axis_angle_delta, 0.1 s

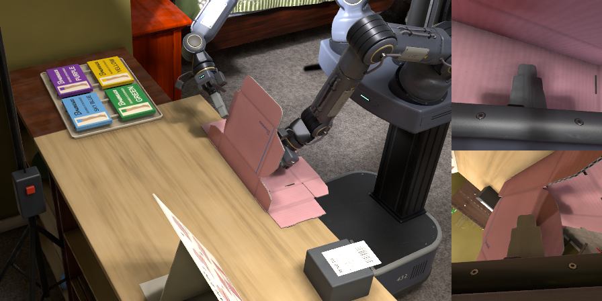R 574 -83 836, 0 85 -53, -64 -40 -65, 0. L 553 61 733, 66 -28 -70, -1 -93 36, 0. Base. Camera 1367 1221 1870, -42 -68 -61, -87 50 4

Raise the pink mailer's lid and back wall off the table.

right position: 4.4 -0.1 0.2; rotation: -0.25 -0.79 -0.55 1.8; gripper: 0.0
left position: -0.1 0.1 -0.6; rotation: 0.19 0.98 0.06 0.8; gripper: 0.0
base: 0.0 0.0 0.0
